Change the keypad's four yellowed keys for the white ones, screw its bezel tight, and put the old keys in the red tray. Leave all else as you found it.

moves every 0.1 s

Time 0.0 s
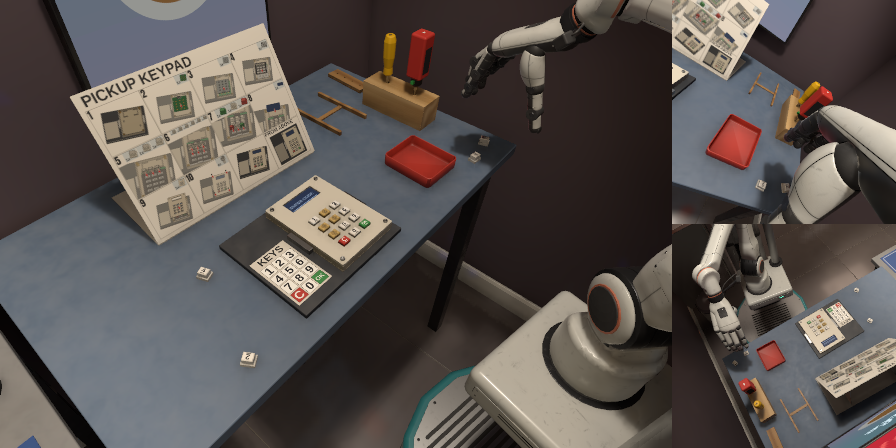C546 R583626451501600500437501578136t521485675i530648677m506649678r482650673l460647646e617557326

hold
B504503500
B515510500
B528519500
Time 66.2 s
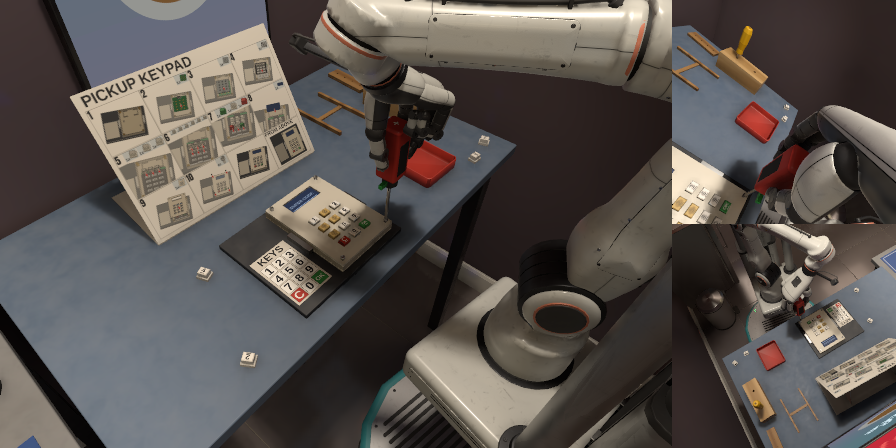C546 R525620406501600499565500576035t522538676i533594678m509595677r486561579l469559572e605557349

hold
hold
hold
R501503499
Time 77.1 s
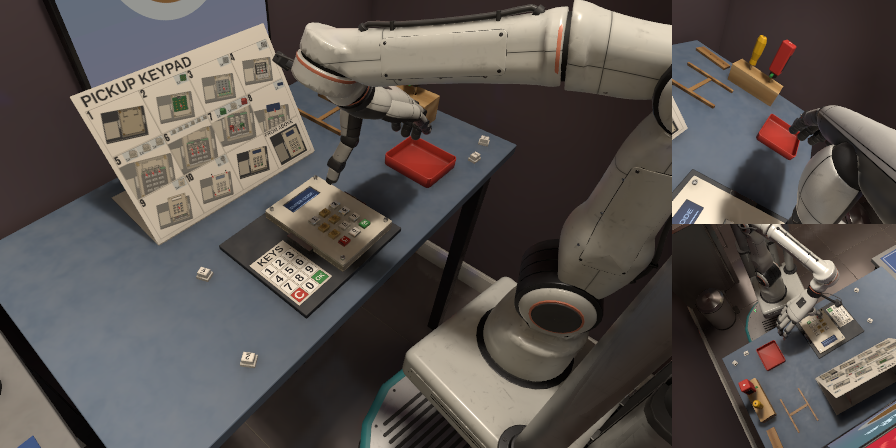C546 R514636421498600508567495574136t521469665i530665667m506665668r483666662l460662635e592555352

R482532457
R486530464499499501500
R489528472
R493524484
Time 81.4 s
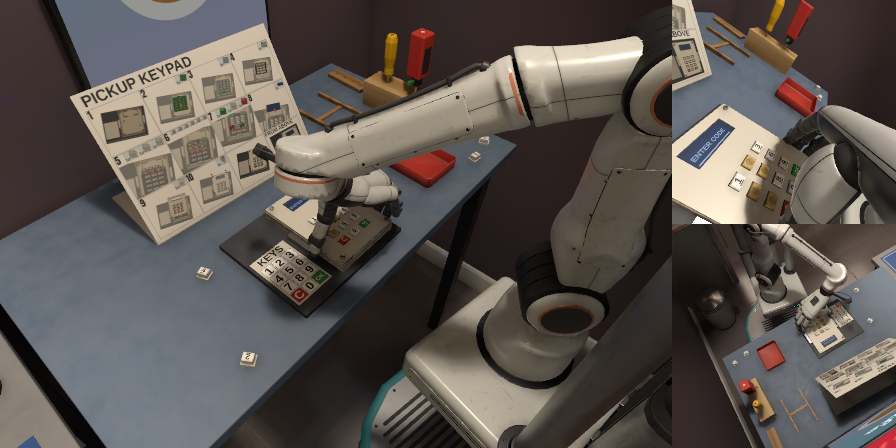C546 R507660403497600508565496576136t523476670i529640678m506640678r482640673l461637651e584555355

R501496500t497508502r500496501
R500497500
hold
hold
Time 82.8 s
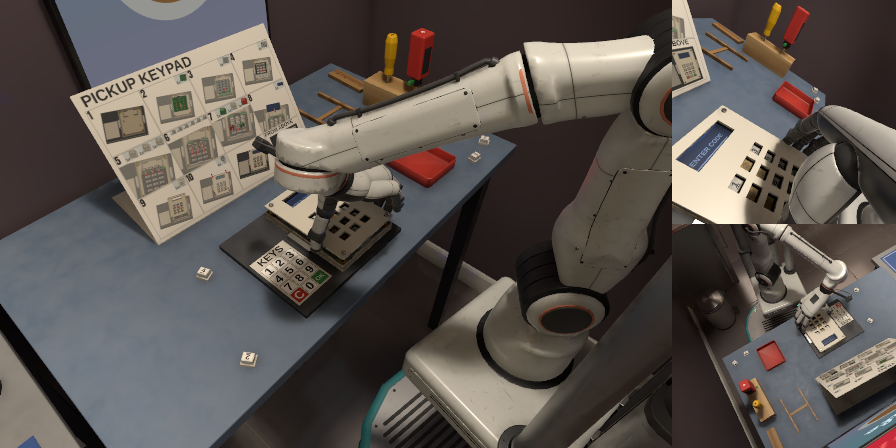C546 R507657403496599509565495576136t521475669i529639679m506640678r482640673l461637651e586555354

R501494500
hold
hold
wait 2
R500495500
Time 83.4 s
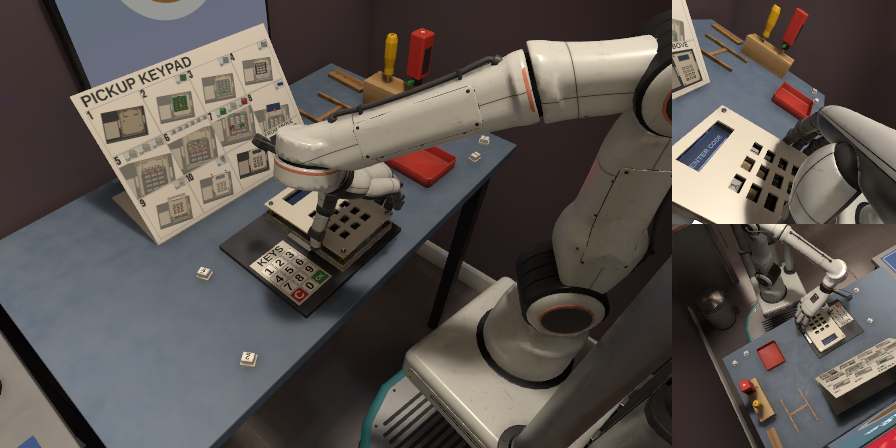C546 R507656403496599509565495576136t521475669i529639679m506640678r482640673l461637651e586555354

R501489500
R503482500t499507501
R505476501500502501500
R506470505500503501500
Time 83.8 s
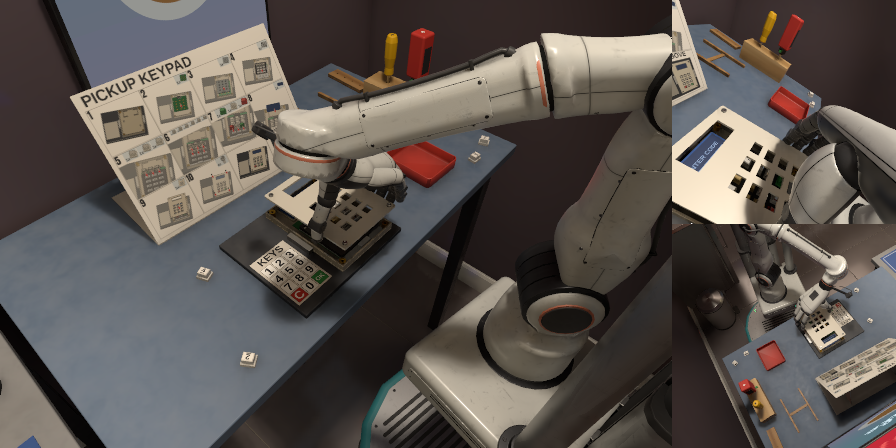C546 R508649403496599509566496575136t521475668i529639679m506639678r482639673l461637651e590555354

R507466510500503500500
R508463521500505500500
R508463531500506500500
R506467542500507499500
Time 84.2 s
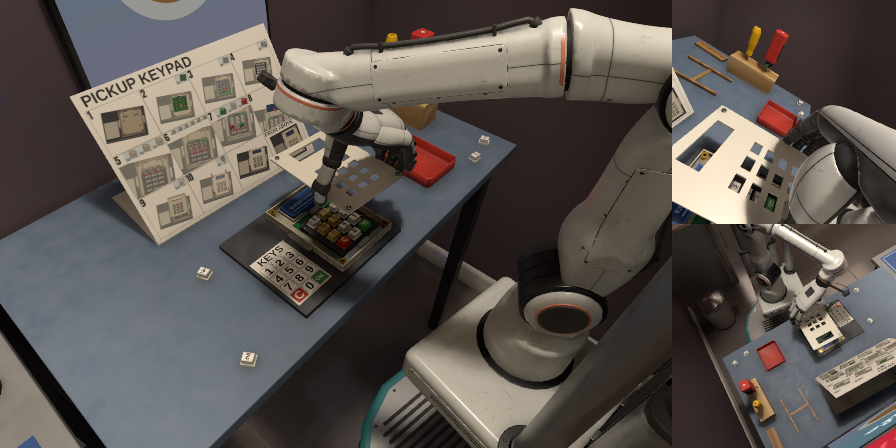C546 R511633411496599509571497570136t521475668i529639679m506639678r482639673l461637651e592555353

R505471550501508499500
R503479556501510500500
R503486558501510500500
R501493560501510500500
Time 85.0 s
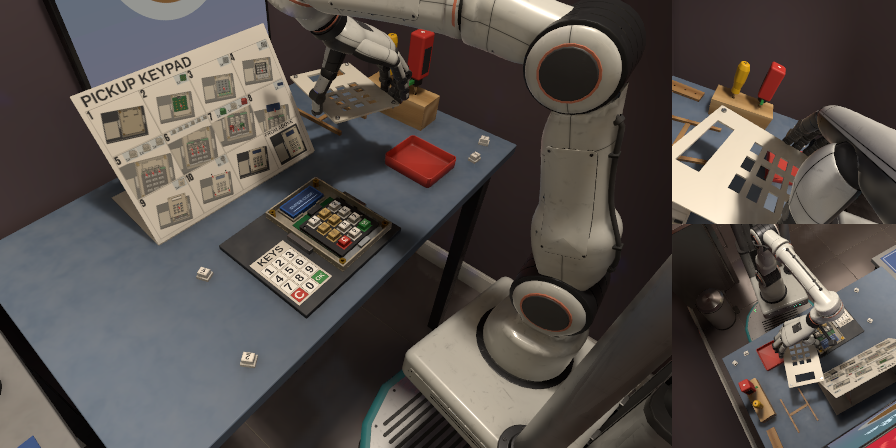C546 R511625460499600508588497547136t521475668i529639679m506639678r482639673l461637651e566560371

R496519556502509501500
R495525552502508501500
R494529549502508500500
R493531540502506500500t500507502i500489501
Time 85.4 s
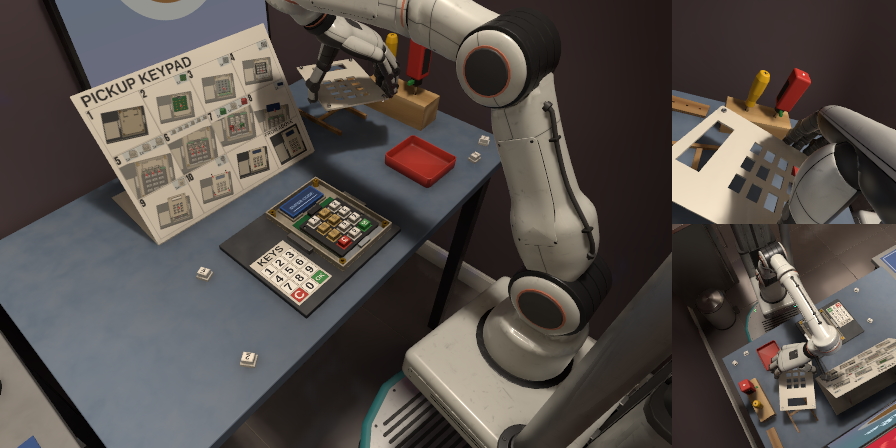C546 R508635482501600508594496535136t521475668i529639679m506639678r482639673l461637651e553570388

R494532532502505501500
R495529523502503501500
R495525517502502501500
R496520510502502501500
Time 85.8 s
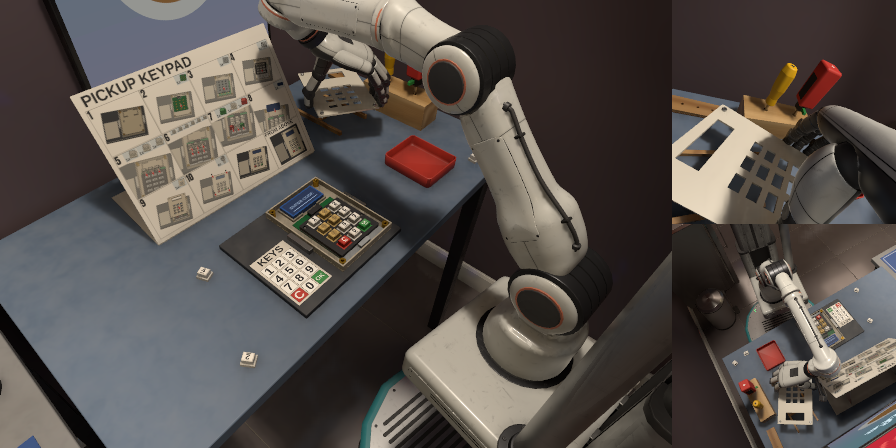C546 R505648493501600509595496530136t522474668i530638678m506639678r482639673l461637651e546579398

R498515505
R499508501
R500502500
hold
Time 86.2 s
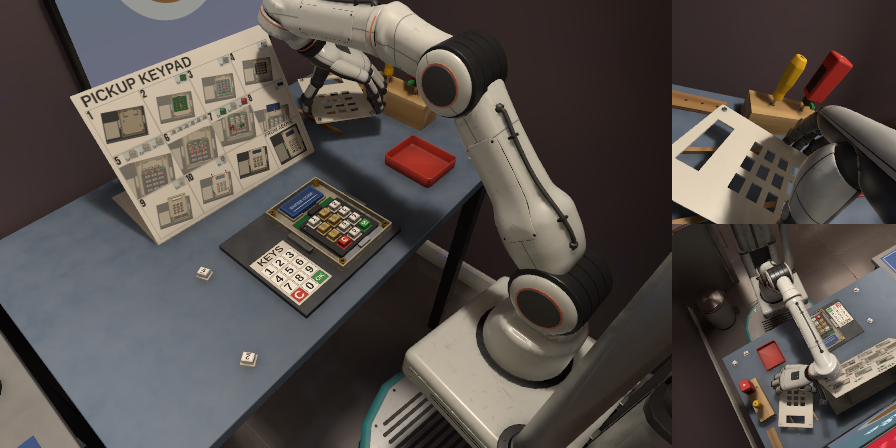C546 R504652495501599510596496528136t522474668i530638678m506639678r482639673l461637651e545581400

hold
hold
Rt498508502i500490502
hold
R501498498
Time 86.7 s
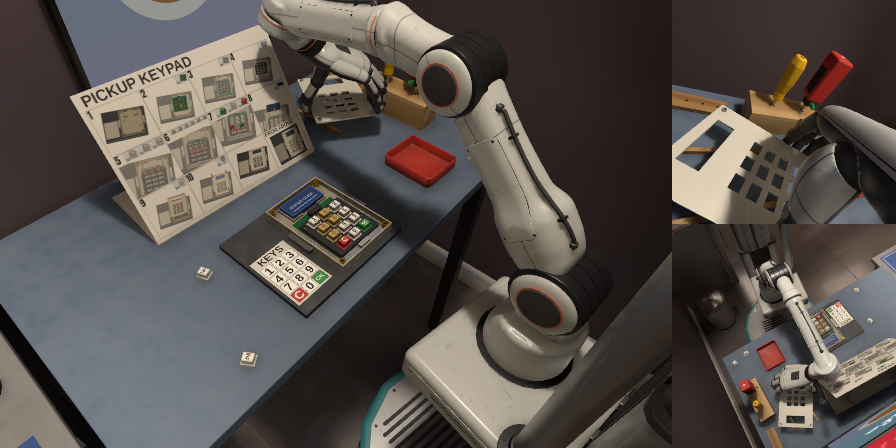C546 R504652495501599510596496529136t522475668i530638678m506639678r482639673l461637651e545581400

hold
hold
hold
R502510499
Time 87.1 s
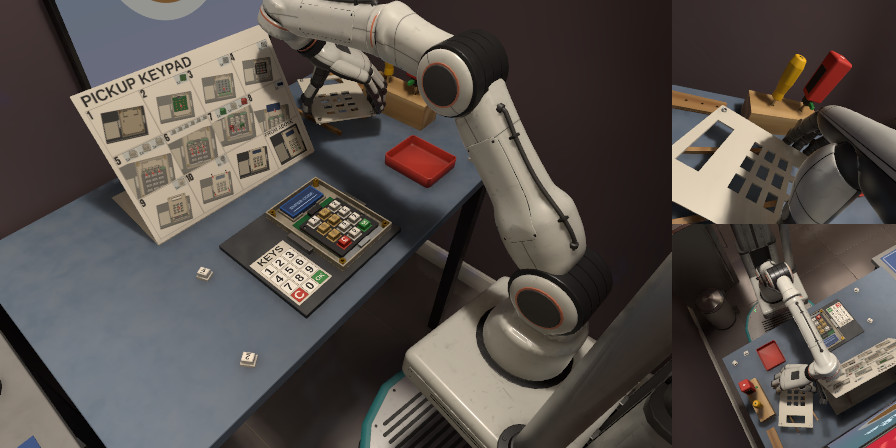C546 R504652495501599510596497529136t522475668i530638679m506639678r482639673l461637651e545580399

R503521499500499500500
R502526499
R501521499
R501515499
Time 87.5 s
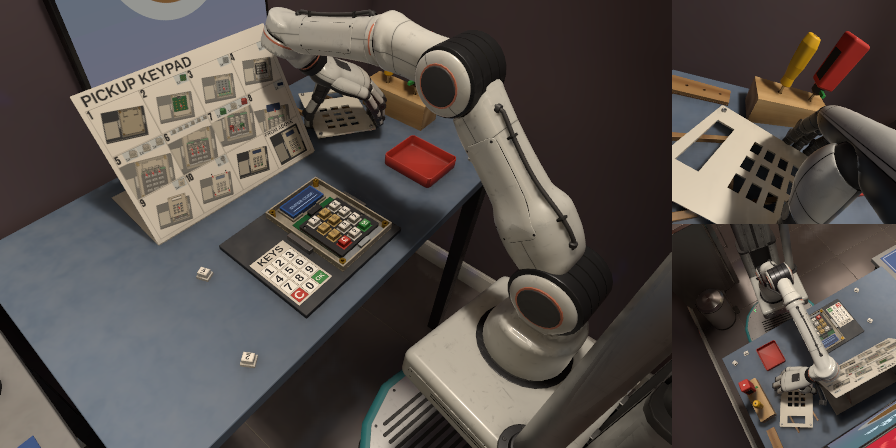C546 R505663494501600510596496529136t522475668i530638679m506639678r482639673l461637651e545581400

R501508499
R501504500
R501504500t499506502i500492501m501497500r500498500
R501503499t499502501i500497501m500499500r500499500
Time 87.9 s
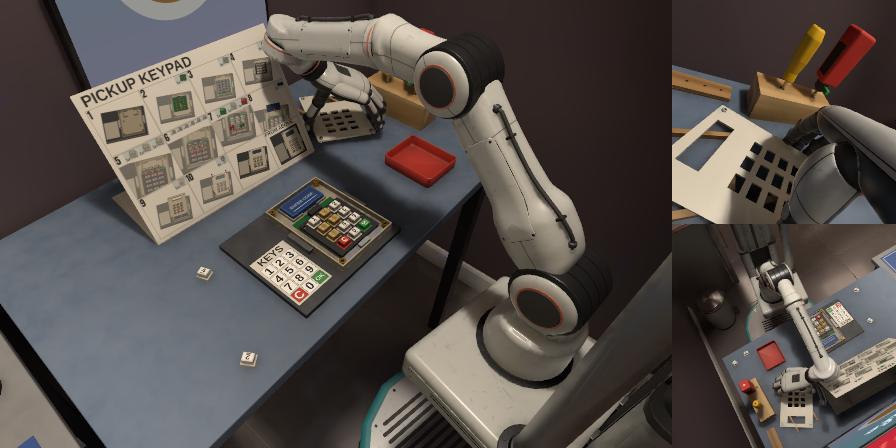C546 R505665494501599510596496529136t522474668i530638678m506639678r482639673l461637651e544582400

R501501499500500500500t500499500i500501500m500501500r500501500
Rt500499499i500502500m500502500r500502500l500502500
Rt502499499i500502500m500503500r500502500l500501500
Rt500498499i500503500m500504500r500503500l500502499
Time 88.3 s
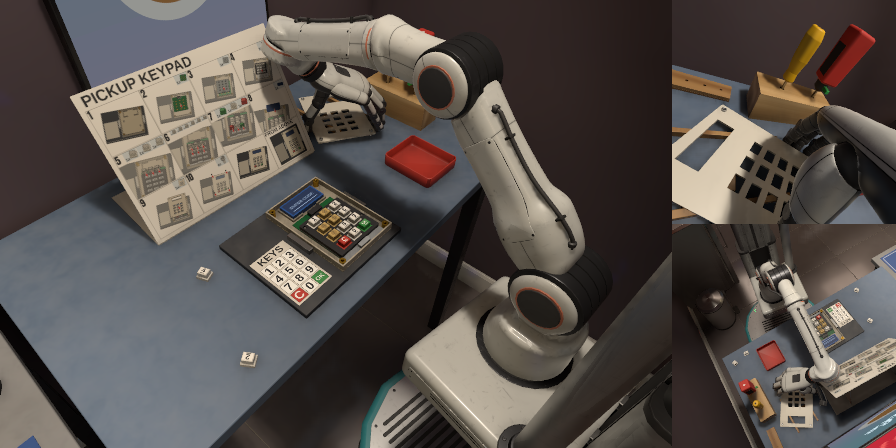C546 R505665494502599510595495529136t523472667i530641678m506640678r482641673l461638650e544582400

Rt501494497i500505500m500509501r500508500l500504498
Rt498488494i500517492m499517495r500517494l500509495
Rt498491495m499524490r501513494l500509495
R501500500t499497498i500515492m499519490r500511494l500508495
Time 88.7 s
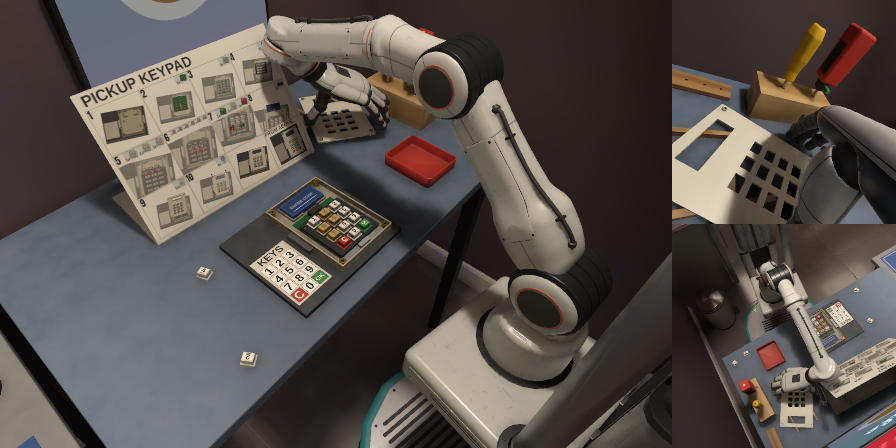C546 R505666494501599510596496529136t521460661i530657672m505662671r483656668l461647645e544582400

R500498500t500503501i500508495m500507495r500509495l499510493
R500494499t500504502m500499500l500511492
R501488499t500505502m500497501l500510493
R501477500t500504502
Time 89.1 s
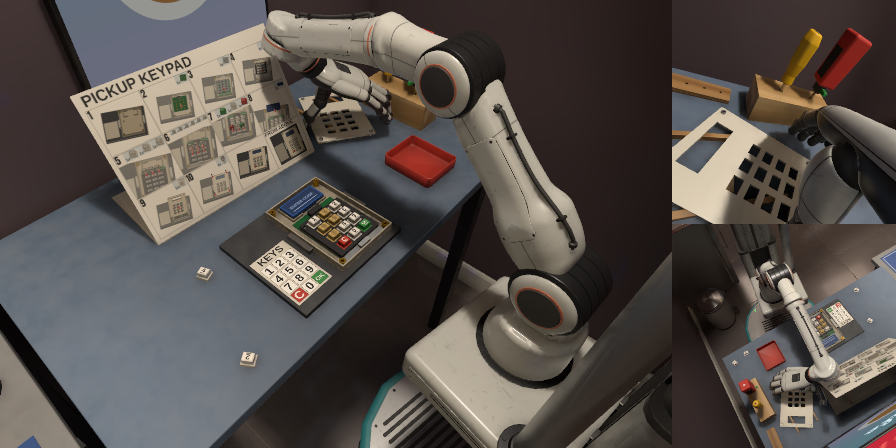C546 R505662494501599510596496529136t521466664i530662668m505664669r482664664l460660636e545581400

R501470500t502504502
R501478499t503503502
R501492499t500502501
hold
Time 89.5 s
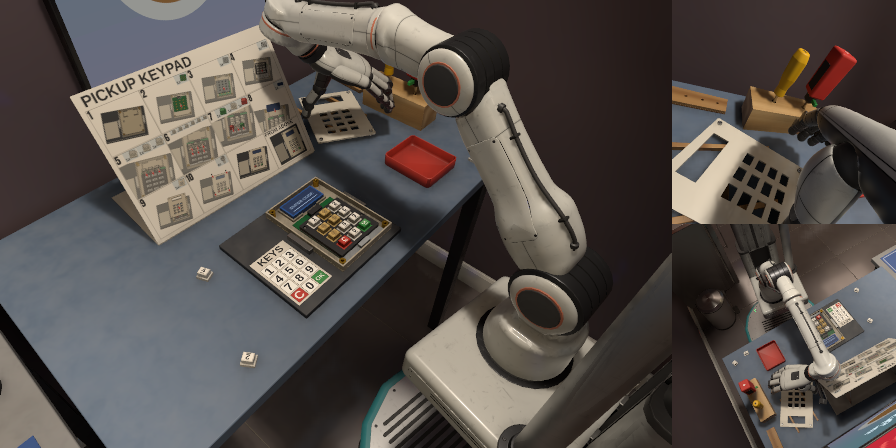C546 R505655494501599510596496529136t523470666i530662668m505664669r482664664l460661636e545580399

hold
hold
Rt499502502i498498502m500489502r500497501
Rt502505505i496494505m500453499r499474503l500491507
Rt503510507i494489507m501419474r501419488l504446516
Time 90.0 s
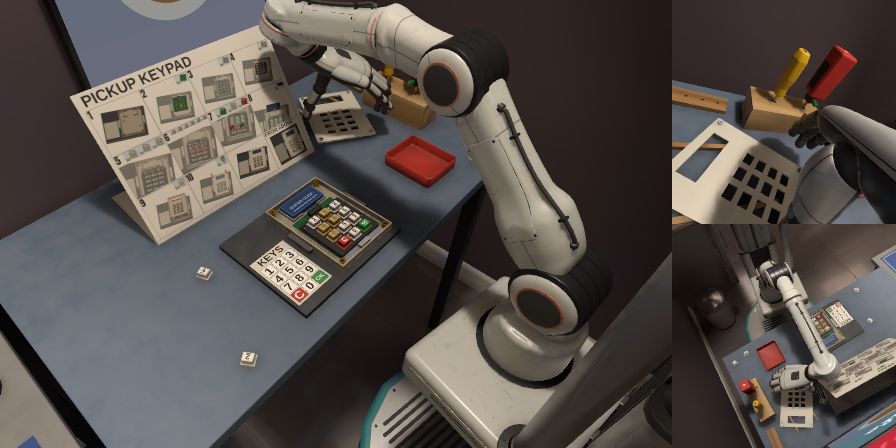C546 R505655494501599510596496529136t523473670i527659671m505631670r482646667l460655641e545580399

Rt502512507i494488506m503418448r503401448l509404491
Rt498510505m504449440r504430433l509410445
Rr502474451l504454437
Rr501496478l501492461
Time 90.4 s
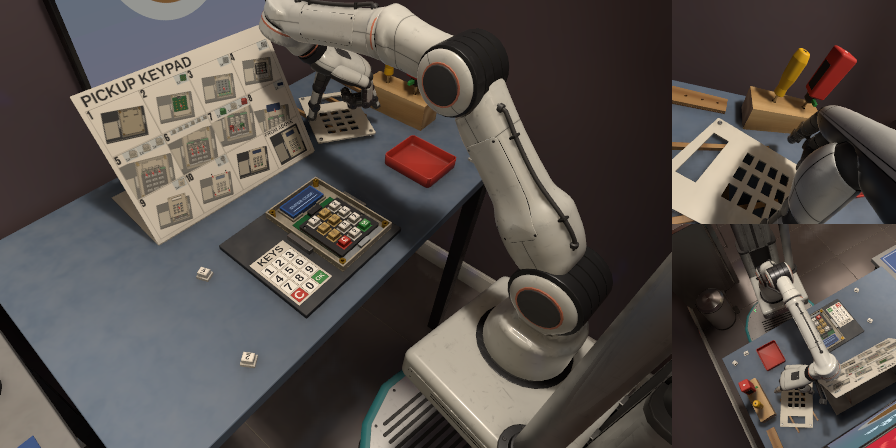C546 R505655494501599510596496529100t522485675i522649676m509563607r485557601l469555592e545580399

Rt499500500r500499492l501500492
Rr500501495l501500497
R502498500t500509502i500496501r500500497l501500496
R506493499500498500500t500515502i499491502
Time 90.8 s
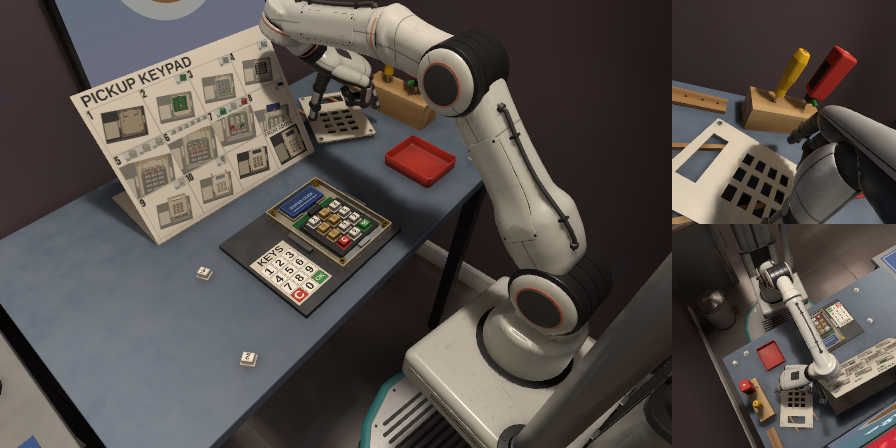C546 R505655494501599510595496530094t521489676i522646677m509562605r485557594l470556586e545580399

R510487496500496500500t500516501i499488501
R512482485500493500500t500511500i500486501
R511480473499490500500t500510500i500488500
R506482459499486500500t500512500i500488500
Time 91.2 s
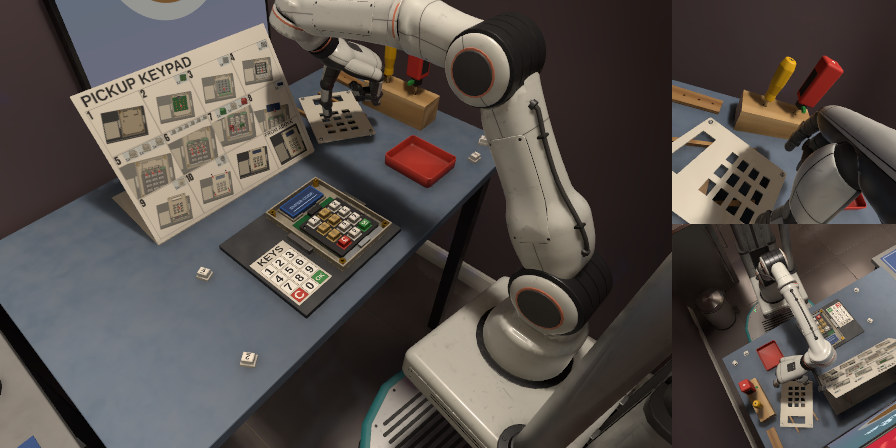C546 R509648486499600509591497542068t522506677i521629678m509562605r486557594l470555585e552571391

R501486449498482500500t500513500i500488500
R498489444498479499500t500510500i500488500
R497492443498477499500t500508498i500488496
R495495442497475499500t500508493i500488490
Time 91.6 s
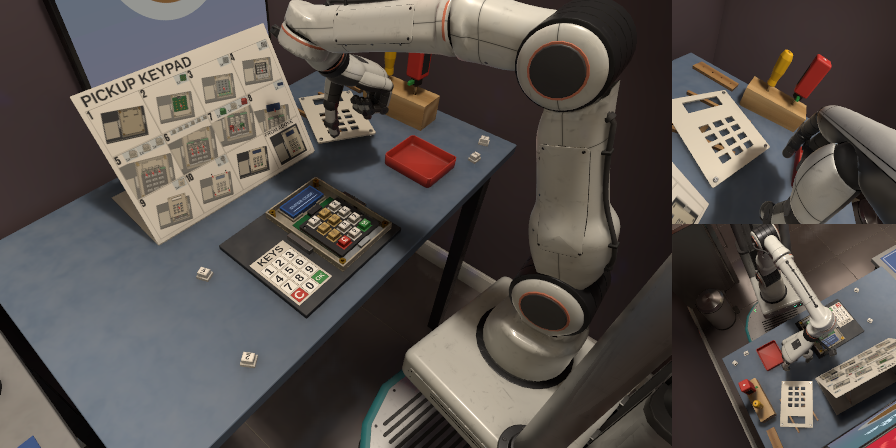C546 R508644462498600507572497570046t522520676i521612676m509562605r486557594l470555585e567559371

R494497441497474499500t500510485i501488481
R493499442497474499500t500508486i502489483
R492502442497474499500t500503491i502490489
R492503444497475499500t502506491i502490497
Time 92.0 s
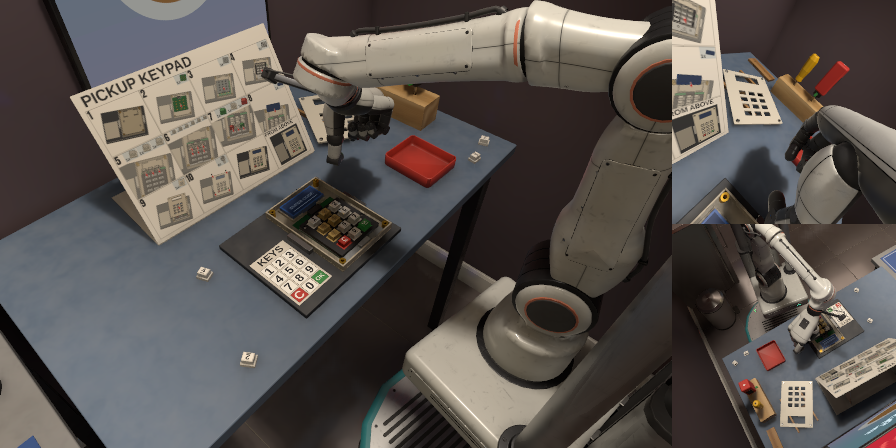C546 R505644436499600504539497592030t522529661i524597657m509562605r486557594l470555585e584555356

R492506444497476499500t502511493i501490499
R491509445497479500500t502511495i501495500
R491512449497482500500t501508499i500495500
R493515457498486499500t501504500
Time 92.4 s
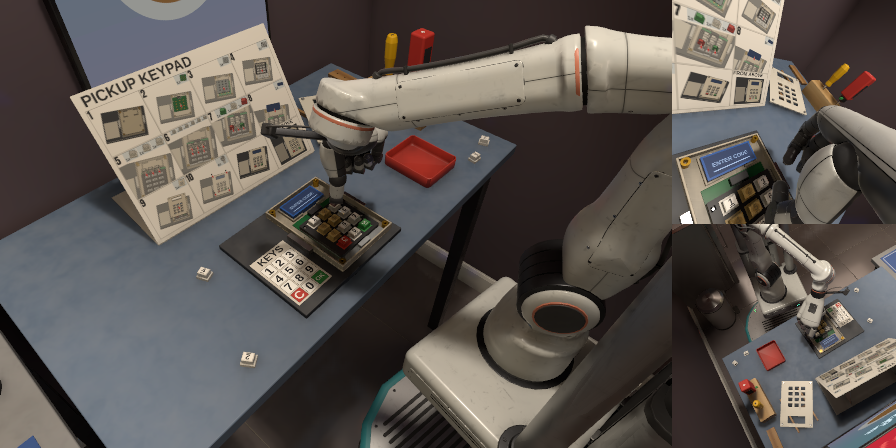C546 R502649413500600502510498600014t524541655i525589657m509562605r486557594l470555585e598556351

R495517467498490500500t500501500i500497500
R497518481498494500500t500502500
R499515493498497500500t500503500
R499508499t500501500
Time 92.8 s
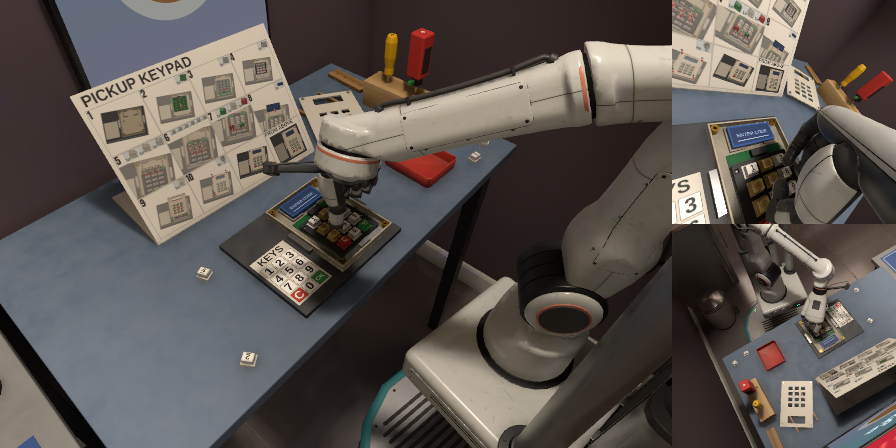C546 R501656406501600501501499600010t524544655i525588657m509562605r486557594l470555585e600556351

R500502500t501504498i501495498m500500499r500501499l501500498
Rt500502500i500499500m499500500r500501500l501500500
Rt500504499i500497499m500500499r500500499l500500499
Rt500501501i500502501m500500501r500500501l500500501
Rm500500501
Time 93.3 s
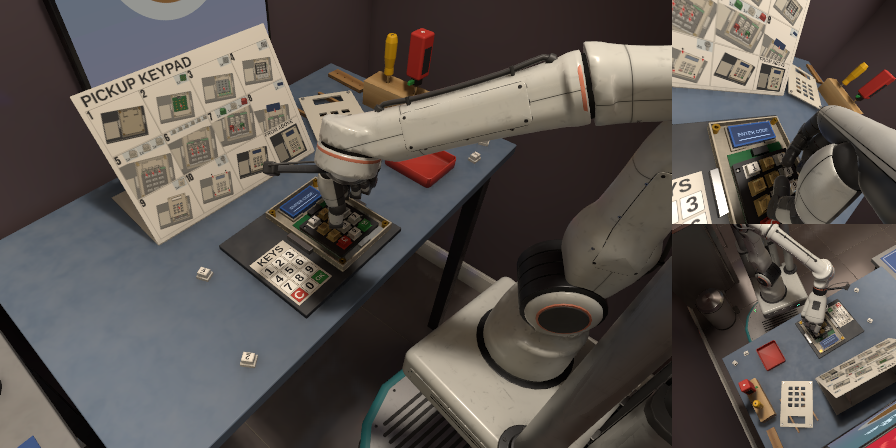C546 R501656406500600500501500600006t525547654i525586656m509562605r486557594l470555584e600556351

R500499501i500502501
R500500501t500499500
hold
R501500501
hold
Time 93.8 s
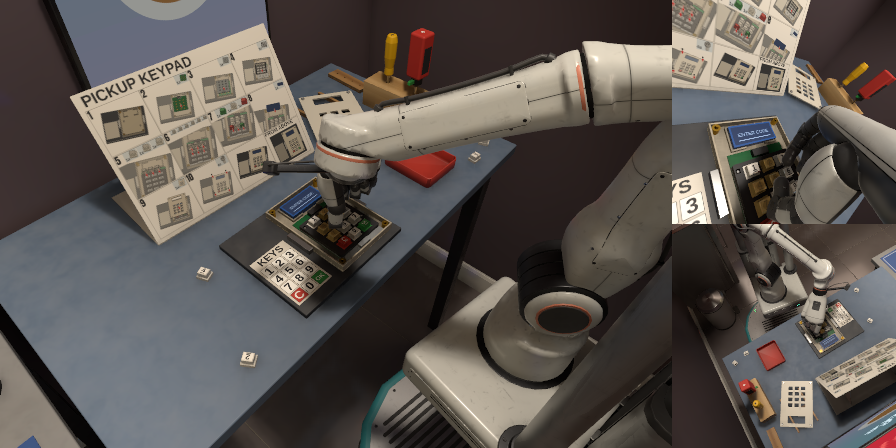C546 R500656406500600500501500600007t525546655i525587657m509562606r486557594l470555585e600556351

hold
R501503500
R501510499
R501512499
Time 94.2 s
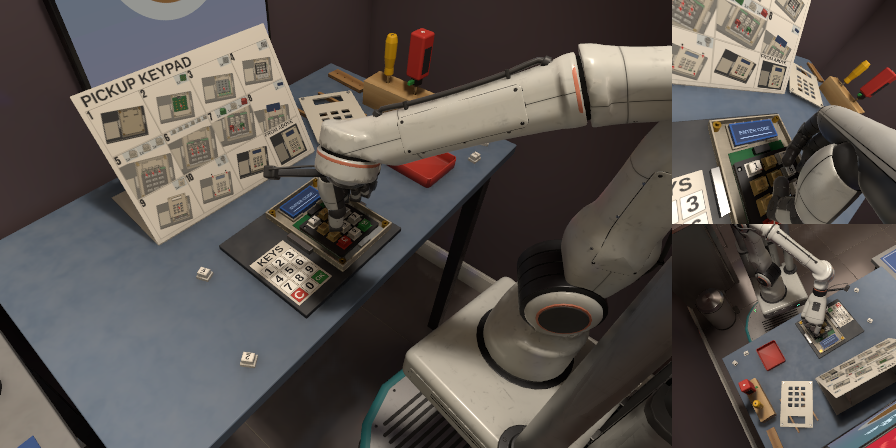C546 R501659406500600500501500600007t525546655i525587657m509562606r486557594l470555585e599556352

R500509500
R501506501
R501505501
R501504500
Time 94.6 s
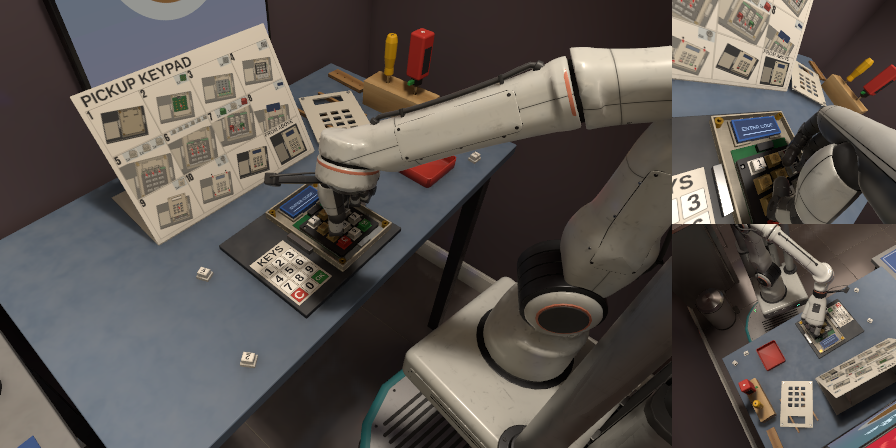C546 R500662406500600500501500600007t525546655i525587656m509562606r486557594l470555585e597556352

hold
hold
R501501500499500500500t500501500
Rt500505500i500496500
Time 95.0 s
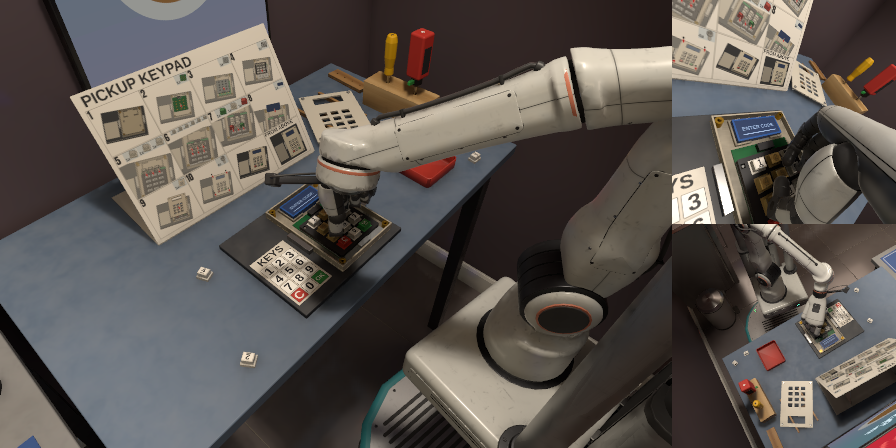C546 R500662406500600500501500600006t525547654i526586656m509562606r486557594l470555585e597556352

hold
Rt499500500i499500500
Rt500502499i500498499m500500499r500500498l501500499
Rt501504498i501496498m500499495r500500496l501500496
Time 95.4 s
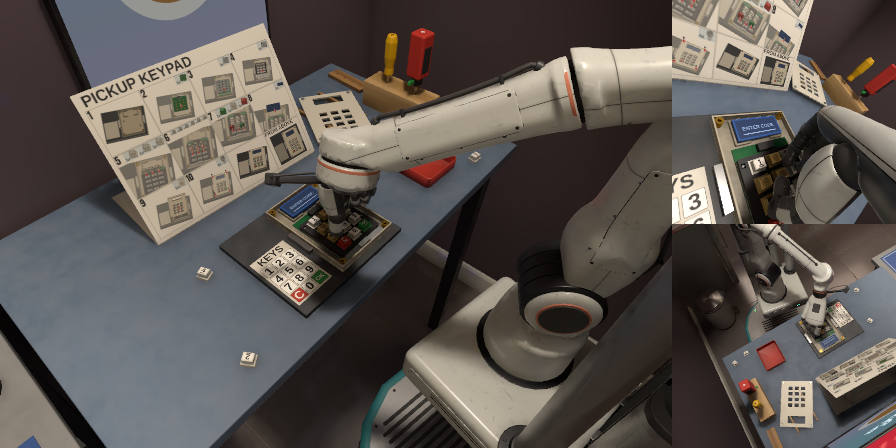C546 R500662406500600500501500600005t524547655i525586656m509562605r486557593l470555584e597556352

Rr500500496
R501500500t501505498m500500495r500500496l501501496
R501497500m500500495r500500496l501501496
R500495500t500505498r500501496
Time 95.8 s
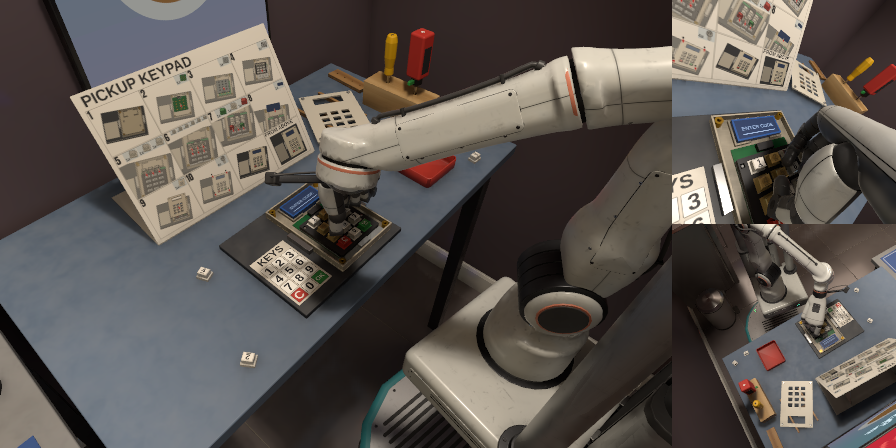C546 R501661406500600500501500600005t525548655i525586657m509561598r486557588l470557579e598556352

R500493501m500500496r500501496l500501497
R501492501m500500496r500501496l500501497
R501491500
R501492500m500500496r500501496l500501497
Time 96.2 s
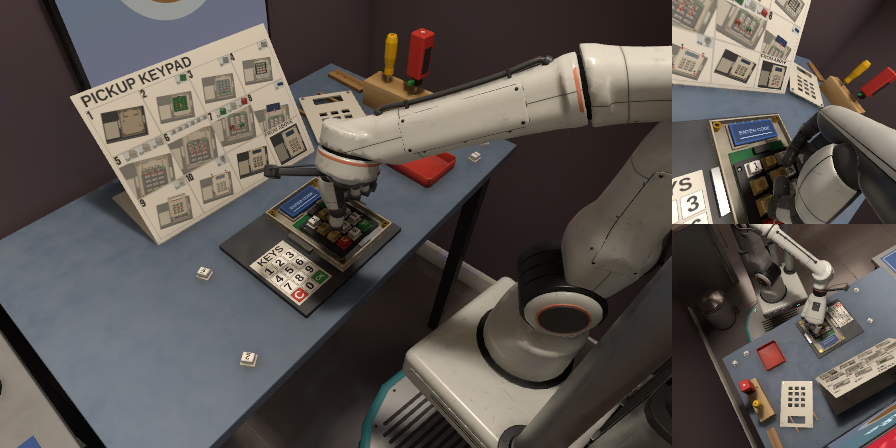C546 R501658406500600500501500600005t524548655i525586657m509561593r486558583l470558575e599556351

hold
Rm500501497r499501497l500501497
R500500500
Rm500502498r499502499l500501499
hold
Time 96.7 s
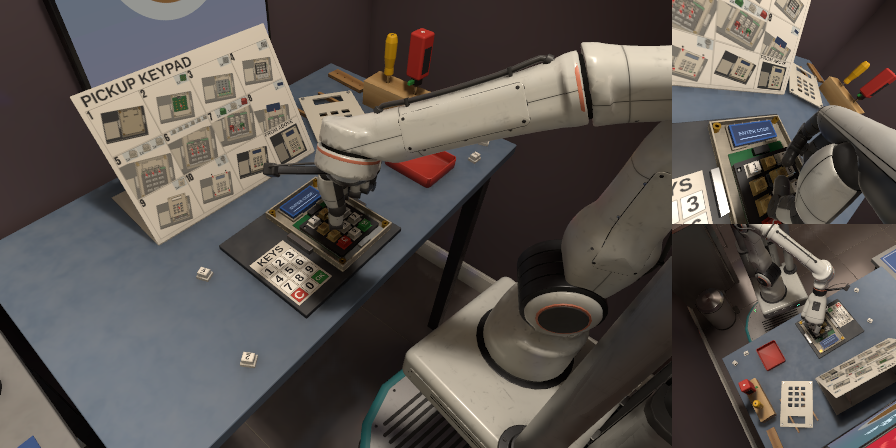C546 R500657406500600500501500600006t524548655i525586657m509563589r485559580l469559572e599556351

R501498501
R503492503
R506487507
R515487517500499500500
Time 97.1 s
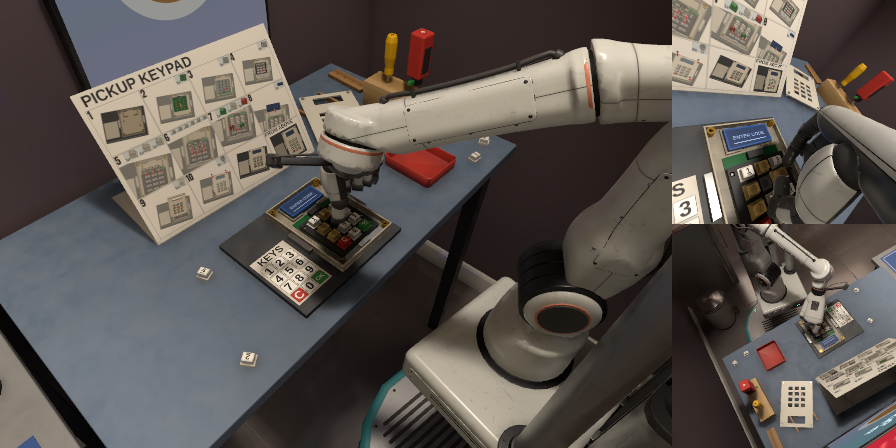C546 R501654407500600500501500600006t524548655i525586657m509564589r485560580l469560572e601556351

R523490527500498500500
R532492537500498501500
R536493543501497501500
R539496546501496500500
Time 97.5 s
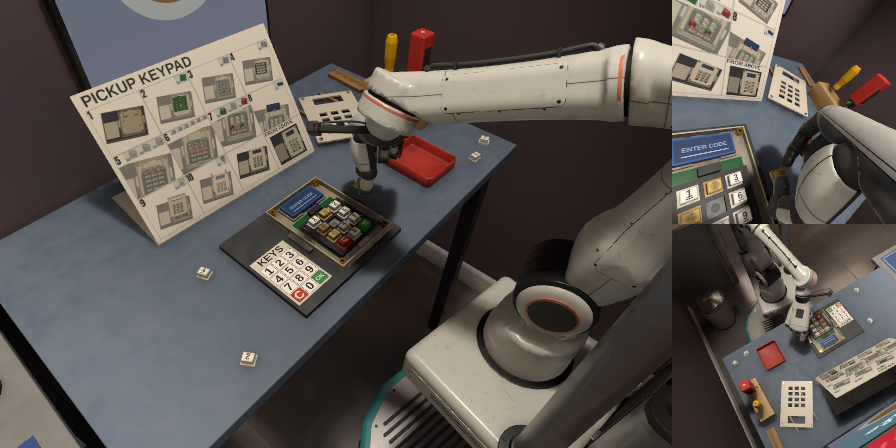C546 R516651425499600498496502600006t524548655i525586657m509564589r485560580l469560572e608558343

R540498547502496500500
R541499549502496500500
R540500547502497500500
R541502548502497499500
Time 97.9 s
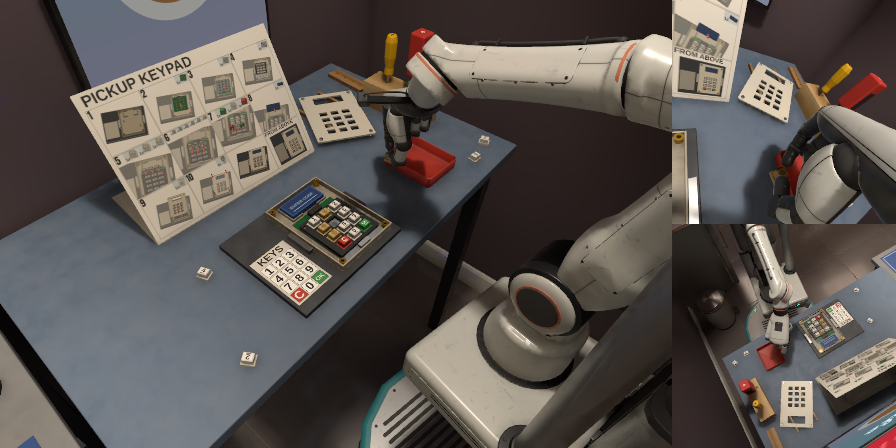C546 R532651445499600498490502599006t524548655i525586657m509564589r485560580l469560572e603559335

R540504546503497499500
R536506543503497500500
R531508536
R523511526502500499500
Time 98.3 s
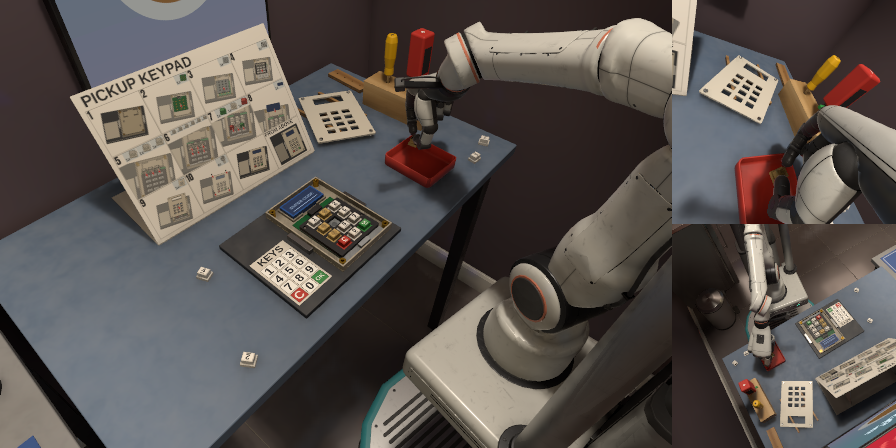C546 R546654462499600498486501599006t524548655i525586657m509564589r485560580l469560572e594557339

R515512516502500499500
R507508507
R502503501
hold
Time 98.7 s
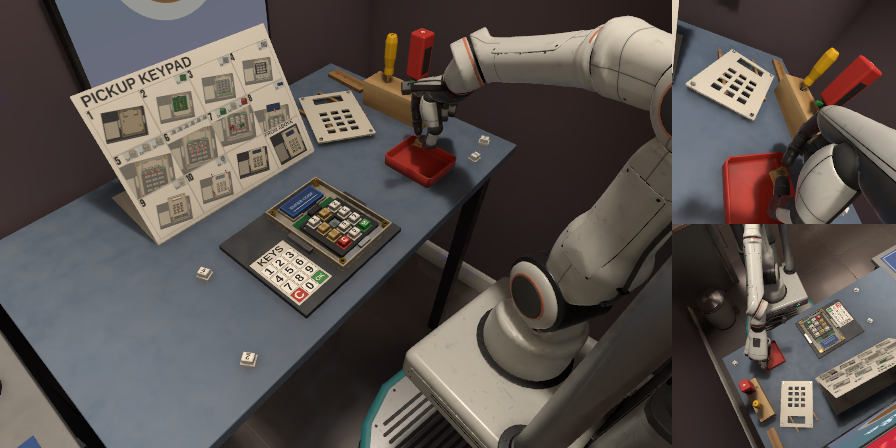C546 R549657465500600499486500599006t524548655i525586657m509564589r485560580l469560572e592556343

hold
R501505499
R501511497
R501514496
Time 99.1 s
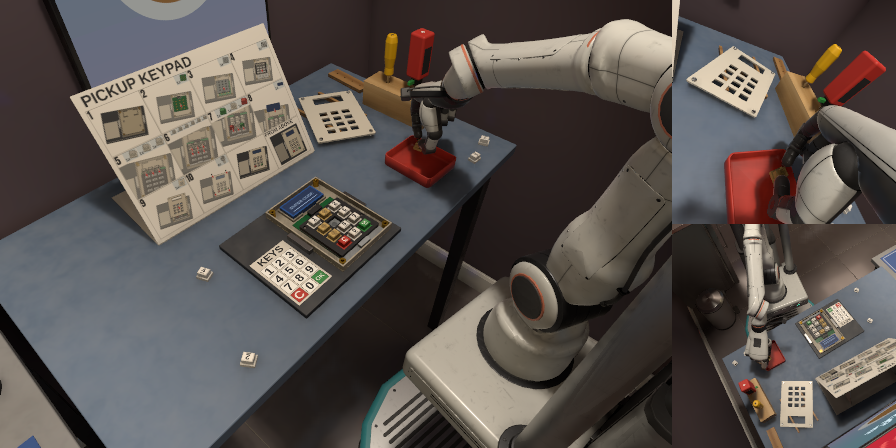C546 R549660465500600500486500599006t524548655i525586657m509564589r485560580l469560572e592556343

R501514497
R501512498
R501509499t500503499i500497499r500501499
R501505500t500501500i500499500
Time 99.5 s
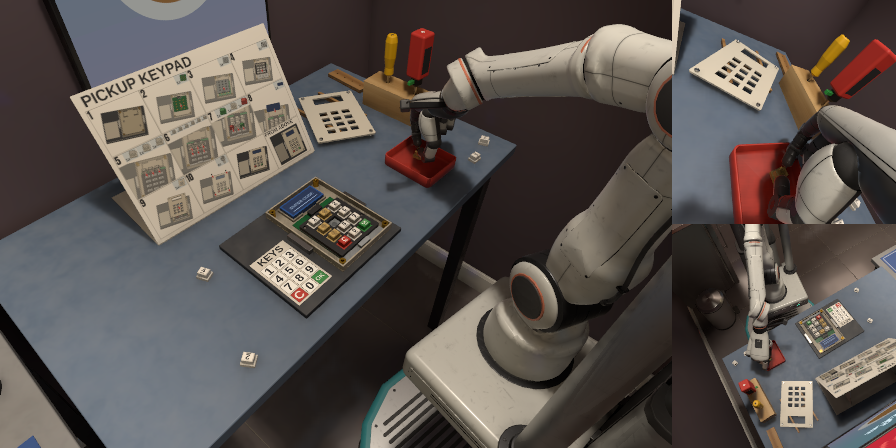C546 R549665464500600500486500599006t524548655i525586657m509564589r485560580l469560572e591556344

Rt500499500i500501500r500499500
Rt500498500i500502500r500499500
Rt500497500i500503500
Rm500499506r500499505l501497503
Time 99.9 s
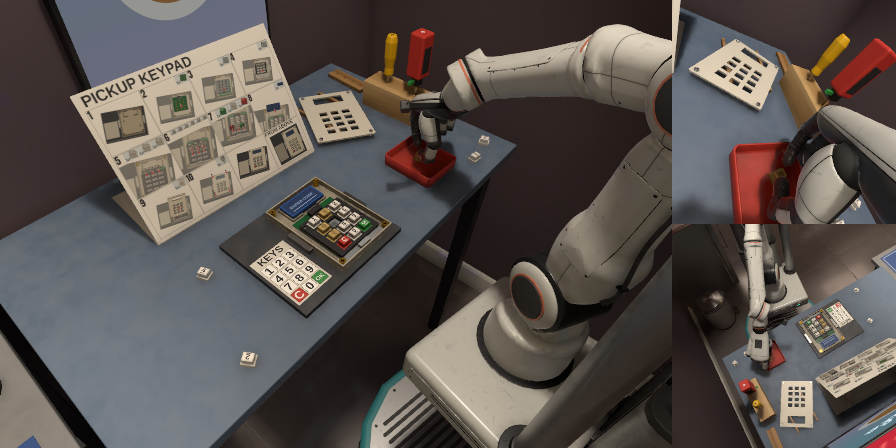C546 R549665464500600500486500599009t524546655i525588657m509564589r486560580l469560572e591556345

Rm500499508l500498504
Rm500499508r500496506l501497508
Rm500500509r500499508l501500505
Rm500500508l501500503
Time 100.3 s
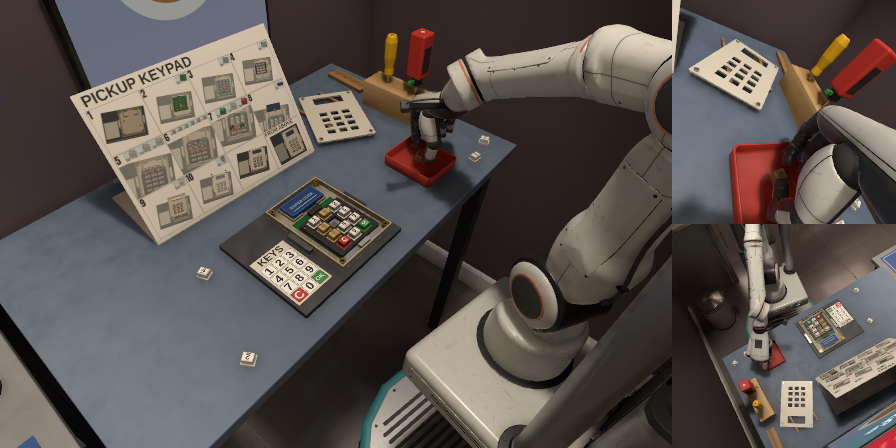C546 R549665464500600500486500599010t524545655i525589657m509562601r486556589l469557580e591556345

Rm500500506r500501505l501500502
Rr500500503l500500502
Rm500500502l500500502
R500498500l500500502
R500492500r500500501
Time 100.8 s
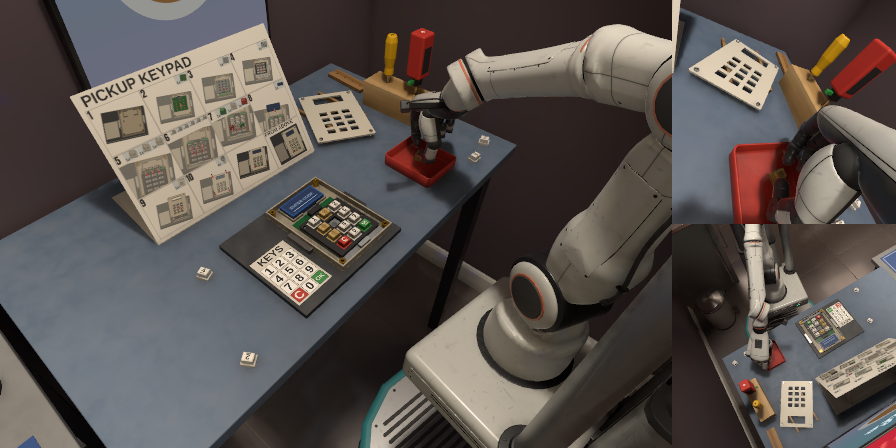C546 R549665464500600500486500599010t524545655i525589657m509562605r486557593l469557583e591556344

R501485500500499500500i499499500l501499502
R507478500501497500500t500503499i500497499m500500499r500500499l501499501
R515477500501494500500t500501500i500498500m499500500r500501500l501499501
R521481501501491500500t500503499i500497499m500500499r500500499l501500500
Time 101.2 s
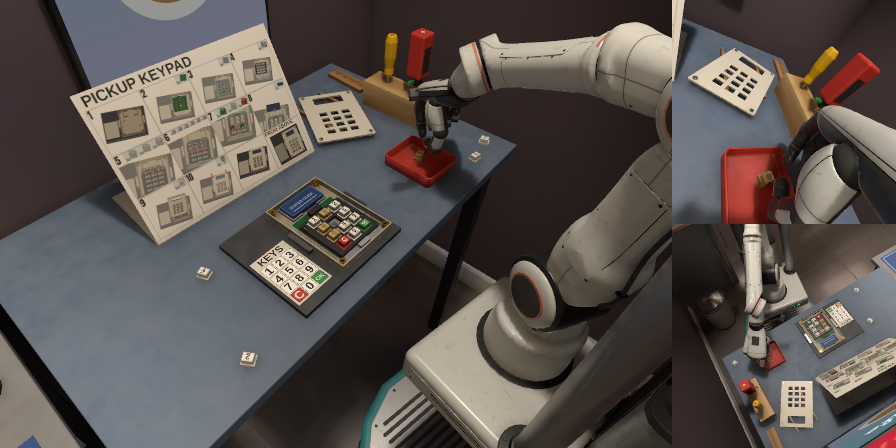C546 R552657464500600501481499598007t524546654i525587657m509562605r486557593l470556584e592557339

R523490501501490500500t500499500i499500500m500500501r500500501
R524494502501489501500t500499500i500500499
R525495502501488501500t500499500i500501500
R526495502502488500500
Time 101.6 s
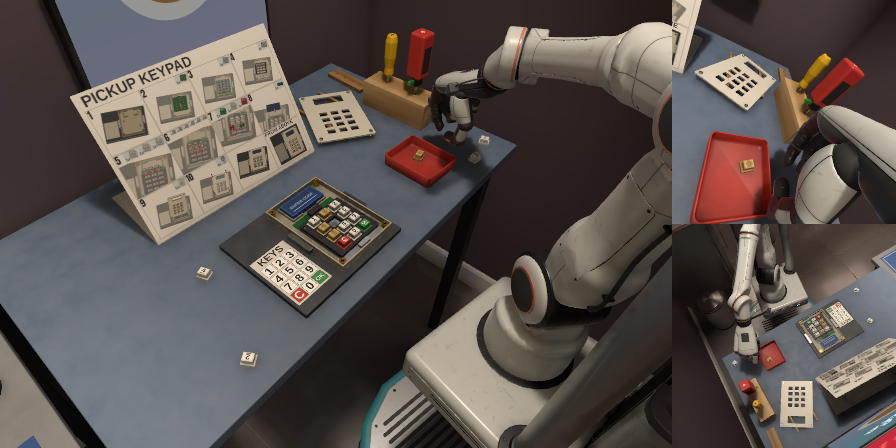C546 R563653465498600503465497594008t524546654i525588656m509562606r486557594l470556584e589557337

R526498501502487500500
R526499501502487501500
R526499502502487501500i500499500
R528502502502487500500
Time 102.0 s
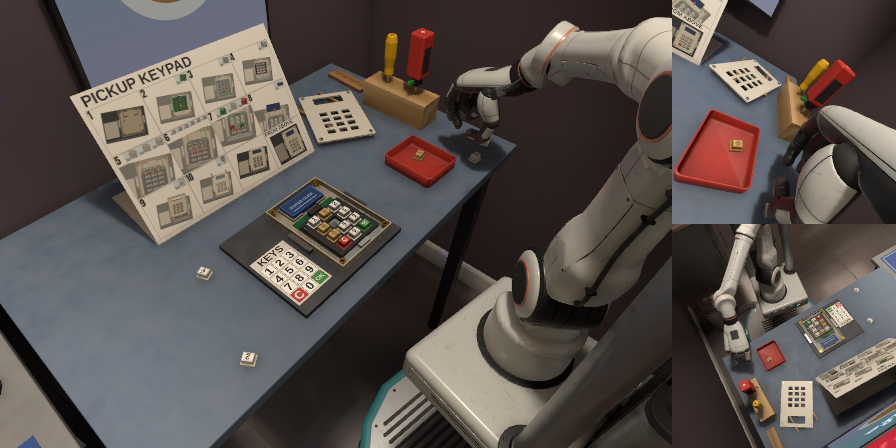C546 R574652466496600506447493585008t524546654i525588657m509562606r486557594l470556584e586556340

R532506502501487500500
R527510502500490501500
R516513502500494500500
R506511500500497499500
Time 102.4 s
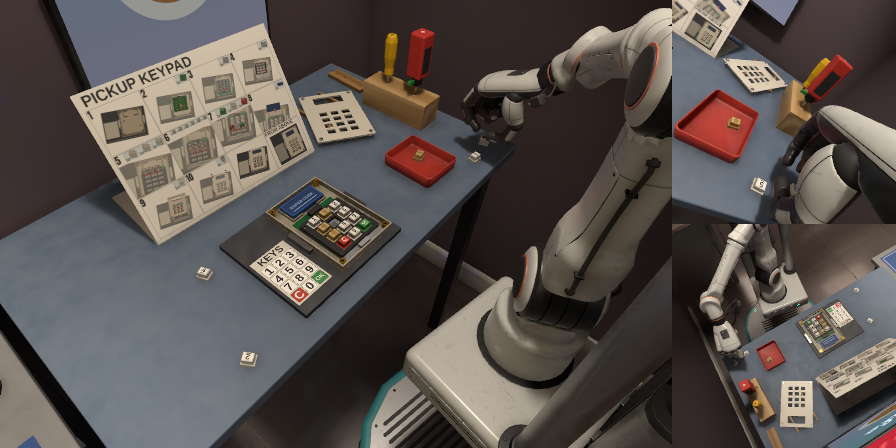C546 R584656467494600507436490576008t524546654i525587657m509562606r486557594l470556584e586555349

hold
R500500499
hold
hold
hold
